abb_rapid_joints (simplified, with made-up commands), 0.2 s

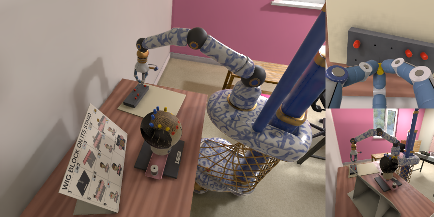R joints -22 57 -21 61 24 61 -84, 668 134 111, 6 7 -100, 12 99 8, 5, tips 0 -10 146, 10 6 146, -9 4 146. Torso joints 518. Base. Camera 48 861 823, 37 -60 -71, -84 -54 2
MoveAbsJ [-21.7,57.4,-21.4,61.4,24.4,60.8,-84.1], v10, fine, tool0;
g_MoveTo 5.0;
Set_thumb [0.0,-10.4,145.6];
Set_index [9.8,5.7,146.3];
Set_middle [-8.7,4.5,146.1];
Set_torso [517.6];
Set_base [0.0,0.0,0.0];

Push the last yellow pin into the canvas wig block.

MoveAbsJ [-26.3,48.5,-22.1,74.8,26.7,56.4,-79.8], v300, fine, tool0;
g_MoveTo 14.2;
Set_thumb [0.0,9.2,133.2];
Set_index [-15.8,-9.3,126.9];
Set_middle [15.9,-9.1,126.7];
Set_base [0.0,0.1,0.0];
